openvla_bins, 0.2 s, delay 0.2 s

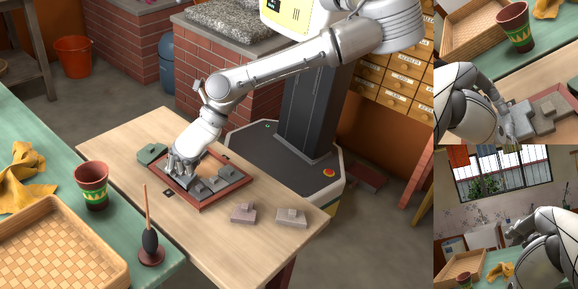R -154 -422 1078, 8 94 -34, -85 -12 -52, 104, tips 9 -10 133, 25 112 135, 7 113 135, -11 113 131. L -76 62 937, -10 68 72, 66 -50 56, 1, tips 18 -39 122, 20 -65 123, 7 -48 68, -11 -46 60. Camera 1365, 4 -78 -63

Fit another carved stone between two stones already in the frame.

128 128 128 128 128 128 255 128 128 128 128 128 128 128 128 128 128 128 128 127 131 130 128 128 128 0 128 128 128 128 128 128 128 128 128 128 128 128
